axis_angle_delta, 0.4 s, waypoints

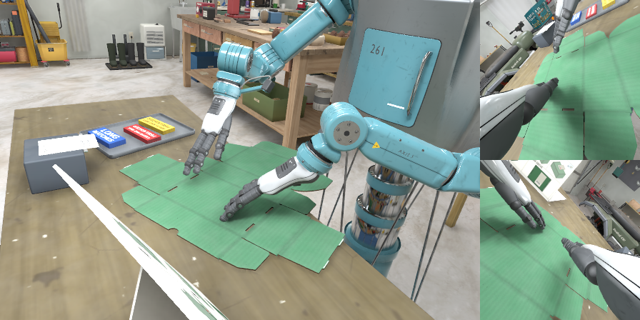R 492 -111 46, -20 -1 -98, 90 39 -18, 29, tips 55 104 75, 27 144 96, 4 153 103. L 470 92 4, -13 -1 -99, -90 42 12, 29, tips 56 -104 74, 27 -143 97, 4 -153 102. Base. Camera 816 515 404, -45 -76 -46, -87 48 6

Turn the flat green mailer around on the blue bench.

right position: 3.0 0.1 -2.8; rotation: -0.02 -0.21 -0.98 2.3; gripper: 2.9; thumb: 0.1 0.0 0.0; index: 0.0 0.1 -0.1; middle: 0.0 0.1 0.0
left position: -0.5 0.0 -0.9; rotation: 0.30 0.92 -0.24 3.7; gripper: 1.5; thumb: 0.0 0.0 0.0; index: 0.0 0.1 0.0; middle: 0.4 1.2 1.1
base: 0.0 0.0 0.0
